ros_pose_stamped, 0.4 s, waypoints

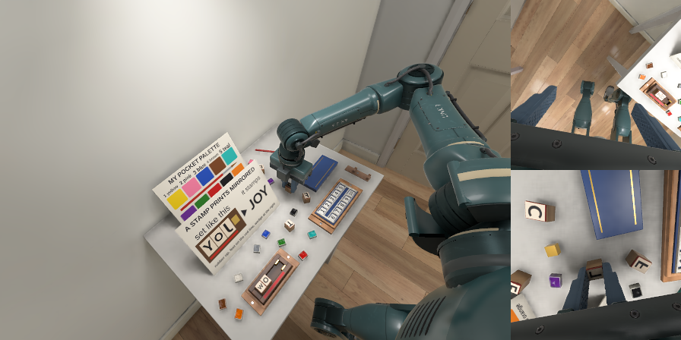R 349 -396 27, 0 0 -100, -91 41 0, 21. L 394 134 252, 0 0 -100, 0 -100 0, 110. Base. Camera 291 24 623, 23 -59 -77, -96 -26 -8
right_pose: {position: {x: 0.3494, y: -0.3959, z: 0.0272}, orientation: {x: -0.545, y: 0.839, z: 0.001, w: 0.002}}
right_gripper: {position: 0.0208}
left_pose: {position: {x: 0.3942, y: 0.1339, z: 0.2516}, orientation: {x: 1.000, y: 0.000, z: 0.000, w: 0.000}}
left_gripper: {position: 0.1100}
base: {forward: 0.0000, left: 0.0000, turn_left: 0.000}

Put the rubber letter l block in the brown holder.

right_pose: {position: {x: 0.3491, y: -0.3641, z: 0.1013}, orientation: {x: -0.692, y: 0.722, z: 0.001, w: 0.003}}
right_gripper: {position: 0.0000}
